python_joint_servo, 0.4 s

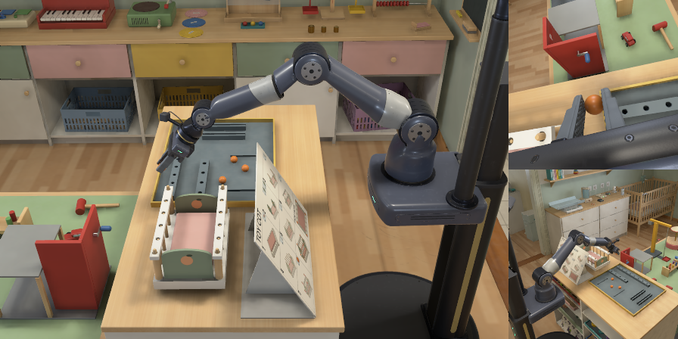R joints 1 63 49 6 28 -8, 815 -6 161, 64 3 -77, 5 -100 -1, 24. Torso joints 589. Base. Camera 532 1481 1196, 0 -81 -58, -100 1 -2
arm.servo_j([0.023, 1.098, 0.855, 0.105, 0.495, -0.141])
arm.gripper.move(0.024)
torso.move(0.589)
base.move(0.000, 0.000, 0.000)

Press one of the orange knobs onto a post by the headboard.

arm.servo_j([-0.131, 1.072, 0.847, -0.051, 0.522, 0.091])
arm.gripper.move(0.000)
